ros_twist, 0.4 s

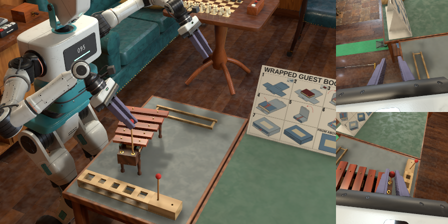R 543 -223 258, 61 20 -76, 29 -96 -2, 18. L 534 392 252, 61 5 -79, 9 -100 0, 39. Base. Camera 1315 -1277 1196, -42 71 -57, 86 50 -1

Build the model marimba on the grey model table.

right_twist: {linear: {x: 0.001, y: 0.000, z: -0.025}, angular: {x: 0.00, y: 0.00, z: 0.00}}
right_gripper: {position: 0.011}
left_twist: {linear: {x: 0.000, y: 0.000, z: 0.000}, angular: {x: 0.00, y: 0.00, z: 0.00}}
left_gripper: {position: 0.039}
cmd_vel: {linear: {x: 0.000, y: 0.000}, angular: {z: 0.000}}
